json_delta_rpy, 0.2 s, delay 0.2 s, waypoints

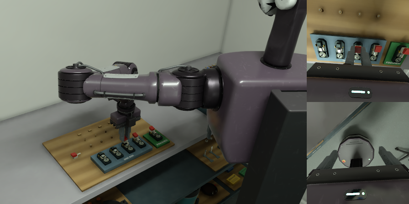R 370 -58 41, 0 0 -100, 0 -100 0, 110. L 345 361 69, 0 0 -100, 53 -85 0, 15. Base. Camera -682 472 888, 83 -17 -53, -15 -99 8

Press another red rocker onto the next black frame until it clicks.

{"right": {"position": {"x": -0.6, "y": -0.4, "z": 0.3}, "rotation": {"roll": 0.1, "pitch": -0.1, "yaw": 0.0}}, "left": {"position": {"x": 1.8, "y": 0.4, "z": -2.9}, "rotation": {"roll": 0.0, "pitch": 0.0, "yaw": 0.1}, "grip": 0.08}, "base": {"forward": 0.1, "left": 0.0, "turn_left": 0.0}}
